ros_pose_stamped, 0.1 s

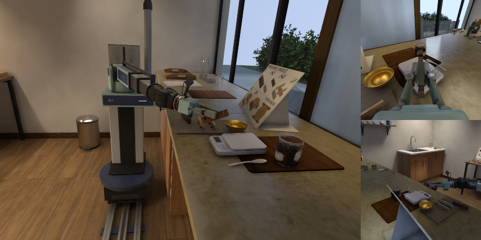R 826 413 114, 65 76 -8, 76 -65 4, 11. Base. Camera 1541 178 352, -93 15 -34, 14 99 5
pose: {position: {x: 0.8261, y: 0.4135, z: 0.1143}, orientation: {x: -0.663, y: -0.320, z: -0.621, w: 0.271}}
gripper: {position: 0.0111}
base: {forward: 0.0000, left: 0.0000, turn_left: 0.000}

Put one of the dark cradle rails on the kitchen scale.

pose: {position: {x: 0.8392, y: 0.4420, z: 0.1172}, orientation: {x: -0.680, y: -0.229, z: -0.659, w: 0.228}}
gripper: {position: 0.0000}
base: {forward: 0.0002, left: 0.0000, turn_left: 0.000}
